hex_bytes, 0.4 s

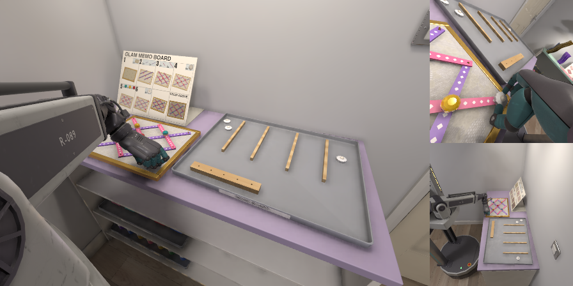R -204 433 473, 0 100 0, 99 0 -16, 8, tips 18 27 104, 17 68 105, 7 33 73, -8 29 67, -16 31 59. Base. Camera 458, -1 58 81, 100 1 0

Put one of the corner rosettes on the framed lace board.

800800800800800800E547FB7CB8127F78368108007FF7FE802800814800800800800800800
